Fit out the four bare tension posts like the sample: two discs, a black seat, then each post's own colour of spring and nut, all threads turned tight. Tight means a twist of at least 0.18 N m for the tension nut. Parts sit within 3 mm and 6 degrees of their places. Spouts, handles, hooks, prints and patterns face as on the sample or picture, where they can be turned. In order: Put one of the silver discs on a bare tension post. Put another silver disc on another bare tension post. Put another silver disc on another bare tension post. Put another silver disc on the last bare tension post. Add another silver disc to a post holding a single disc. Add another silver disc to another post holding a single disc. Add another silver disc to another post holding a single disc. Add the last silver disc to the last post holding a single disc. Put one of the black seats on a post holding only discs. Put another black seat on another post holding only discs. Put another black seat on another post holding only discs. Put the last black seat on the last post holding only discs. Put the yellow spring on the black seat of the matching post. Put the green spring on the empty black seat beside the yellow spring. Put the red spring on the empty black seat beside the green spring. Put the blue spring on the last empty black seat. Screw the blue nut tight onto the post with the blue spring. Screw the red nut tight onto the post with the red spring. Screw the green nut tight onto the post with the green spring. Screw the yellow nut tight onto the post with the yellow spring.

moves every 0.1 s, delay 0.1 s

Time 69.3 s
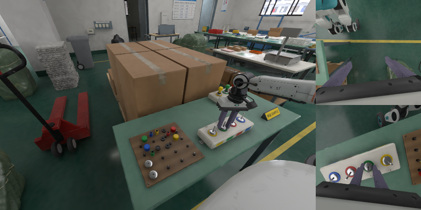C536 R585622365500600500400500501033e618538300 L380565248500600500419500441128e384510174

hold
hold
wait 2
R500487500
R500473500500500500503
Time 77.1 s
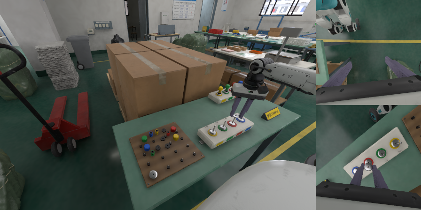C536 R602609374500600500405500532032e618538300 L380565248500600500419500441128e384509174

R500502500
R500504500
R500505500
R499505500
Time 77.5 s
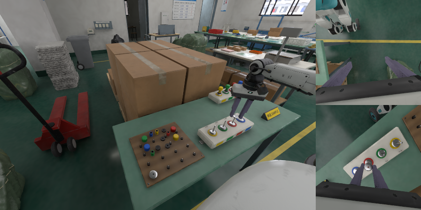C536 R602611374500600500405500532032e618538300 L380565248500600500419500441128e384509174

R499504500
R500503500
hold
hold
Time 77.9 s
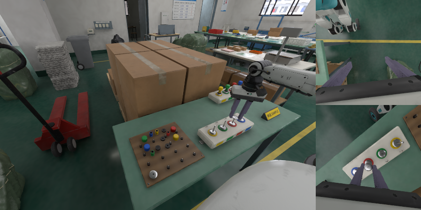C536 R602612374500600500405500532032e617538300 L380565248500600500419500441128e384509174

hold
R500508500
R499516500
R499519500
R500518500
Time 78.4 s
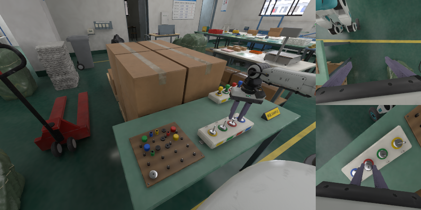C536 R602616374500600500405500532032e617538301 L380565248500600500419500442128e384509174

R500512500
R500506500500500500510
R500503500500500500509
R500501500
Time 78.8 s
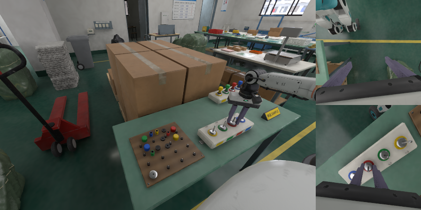C536 R602621374500600500405500532032e617539301 L380565248500600500419500441128e384509174

hold
hold
hold
hold
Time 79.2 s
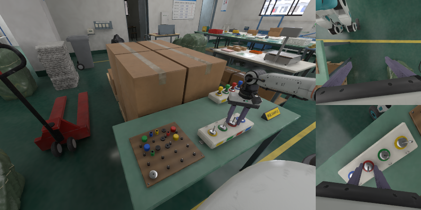C536 R602622374500600500405500532041e617539302 L380565248500600500419500441128e384509174

hold
R500486500
R500471500500500500503
R497463498500501500500
R491464494500502500500
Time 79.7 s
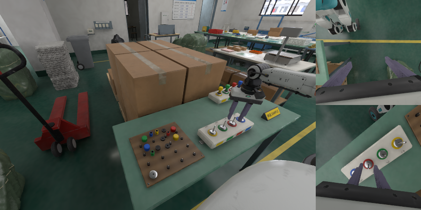C536 R602613374500600500405500532041e617538301 L380565248500600500419500441128e384509174

R478478486499503500500e505501493
R464492479499504500500e504502493
R456500475500504500500
R454502472500504500500
